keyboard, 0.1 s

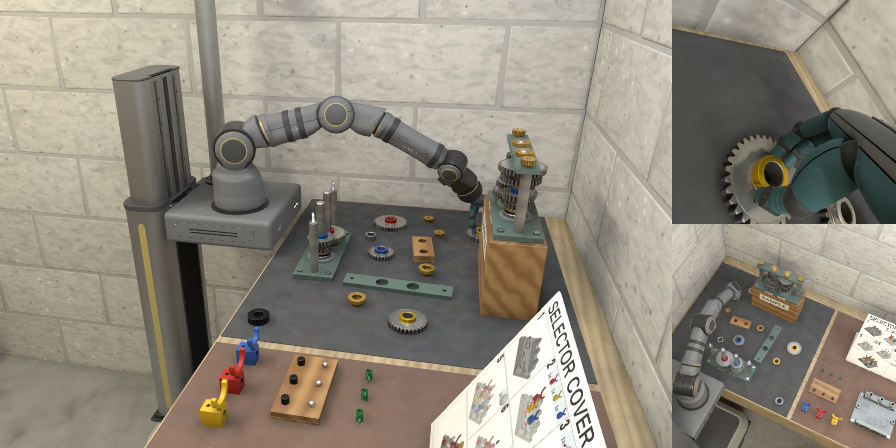R 389 632 1367, 0 100 0, 98 0 21, 26, tips 13 19 104, 21 58 105, 5 58 105. Base. Camera 1478, 0 41 91, 100 0 0

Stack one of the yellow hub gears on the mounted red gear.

> a2 r11 w1 q1 x15
